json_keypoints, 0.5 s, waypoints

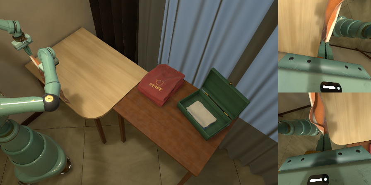R 437 -120 488, 0 31 -95, 100 0 0, 2. L 435 103 490, 0 -14 -99, -100 0 0, 2. Base. Camera 136 -1100 1615, 41 34 -84, 66 -75 2
{"right": {"points": [437.1, -157.0, 601.9, 425.9, -119.8, 487.8, 447.9, -119.7, 487.8]}, "left": {"points": [435.6, 120.1, 608.7, 424.3, 103.4, 489.9, 446.6, 103.4, 489.9]}, "base": [0.0, 0.0, 0.000]}

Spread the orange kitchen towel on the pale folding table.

{"right": {"points": [436.8, -156.6, 602.1, 424.6, -119.4, 488.0, 448.6, -119.3, 488.0]}, "left": {"points": [435.3, 120.5, 608.8, 425.2, 103.8, 490.0, 445.2, 103.8, 490.0]}, "base": [-0.1, 0.2, 0.000]}
